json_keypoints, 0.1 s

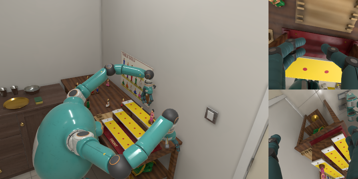R 438 -371 1165, 9 20 -98, -94 35 -1, 126, tips 0 -75 145, 12 75 146, -12 74 146. L 574 204 1086, 1 -1 -100, 36 -93 1, 30, tips 0 24 146, 12 -23 147, -12 -23 146. Base. Camera 3 -1089 1907, 30 84 -45, 95 -31 5
{"right": {"points": [427.3, -394.9, 1282.1, 506.2, -396.3, 1165.8, 369.2, -345.4, 1164.1], "thumb": [0.0, -75.2, 145.3], "index": [11.5, 74.6, 146.4], "middle": [-11.5, 74.3, 146.5]}, "left": {"points": [572.8, 204.5, 1206.1, 582.7, 180.3, 1086.3, 564.8, 227.0, 1085.8], "thumb": [0.0, 24.2, 145.8], "index": [11.5, -22.8, 146.8], "middle": [-11.5, -23.1, 146.2]}, "base": [0.0, 0.0, 0.000]}

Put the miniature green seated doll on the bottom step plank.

{"right": {"points": [427.3, -394.9, 1281.7, 506.1, -396.4, 1165.4, 369.1, -345.4, 1163.8], "thumb": [0.0, -75.9, 144.8], "index": [11.5, 74.5, 146.5], "middle": [-11.5, 74.2, 146.5]}, "left": {"points": [579.7, 237.7, 1188.1, 595.8, 216.8, 1068.3, 565.9, 257.3, 1067.8], "thumb": [0.0, 24.6, 145.6], "index": [11.5, -22.6, 146.8], "middle": [-11.5, -23.2, 146.2]}, "base": [-0.2, 0.1, 0.000]}
